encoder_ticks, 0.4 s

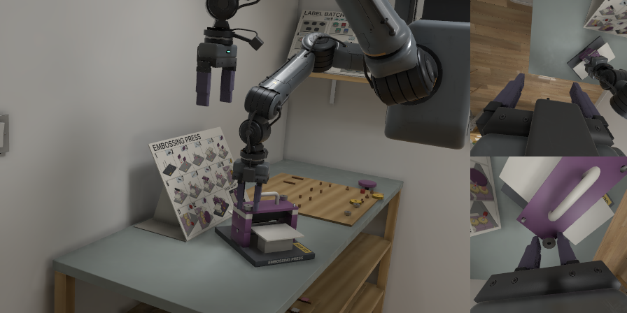R joints 96 -11 -120 80 -60 11 75, 429 94 989, 1 0 -100, -95 -30 -1, 34. L joints -23 139 33 114 -69 40 146, 432 315 1300, 0 0 -100, 0 -100 0, 94. Torso joints 629. Base. Camera -181 1391 1459, 44 -87 -23, -88 -47 8
3139,1919,678,2957,1368,2168,2905,34,1785,3628,2429,3342,1260,2497,3706,94,629,0,0,2048

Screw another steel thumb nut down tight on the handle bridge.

3161,1908,646,2966,1407,2191,2312,34,1783,3627,2429,3343,1261,2495,3706,94,630,0,0,2048
